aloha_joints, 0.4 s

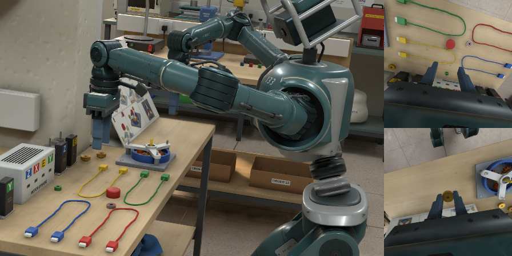R joints 122 33 -111 108 -65 81 -111, 411 -116 117, 0 0 -100, 2 100 0, 25. L joints 121 57 -114 89 -74 94 -151, 484 353 132, 1 1 -100, -1 100 1, 49. Torso joints 311. Base. Camera 38 1747 574, 16 -95 -26, -98 -19 9
[2.118, 0.992, -1.984, 1.547, -1.294, 1.634, -2.633, 0.44, 2.135, 0.581, -1.929, 1.884, -1.136, 1.416, -1.941, 0.23, 0.311, 0.000, 0.000, 0.000]

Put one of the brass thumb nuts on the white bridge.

[2.119, 0.992, -1.983, 1.546, -1.293, 1.635, -2.634, 0.44, 2.090, 0.309, -1.867, 1.762, -1.099, 1.371, -1.787, 0.01, 0.311, 0.000, 0.000, 0.000]
